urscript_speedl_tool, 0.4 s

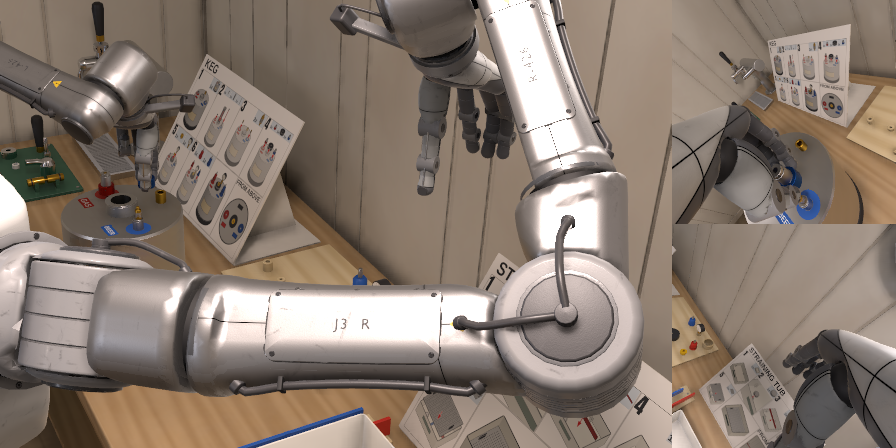R 134 442 958, 0 100 0, 60 0 80, 104, tips 9 -10 133, 25 112 135, 7 113 135, -11 113 131. L -274 686 1402, 0 100 0, 14 0 -99, 17, tips 16 -33 134, 26 -66 136, 7 -66 135, -11 -46 60. Base. Camera 980, 1 48 88, 100 -3 0

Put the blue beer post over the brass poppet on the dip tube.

speedl(in_tool([0.008, 0.006, 0.000, 0.01, 0.00, 0.00]), a=5) # right
rq_move(0) # right
set_thumb([0.000, 0.000, 0.000]) # right
set_index([0.000, 0.000, 0.000]) # right
set_middle([0.000, 0.000, 0.000]) # right
set_ring([0.000, 0.000, 0.000]) # right
speedl(in_tool([-0.001, -0.008, 0.004, 0.00, 0.00, 0.00]), a=5) # left
rq_move(251) # left
set_thumb([0.000, 0.000, 0.000]) # left
set_index([0.000, 0.000, 0.000]) # left
set_middle([0.000, 0.000, 0.000]) # left
set_ring([0.000, 0.000, 0.000]) # left
set_base([-0.014, -0.025, 0.077])
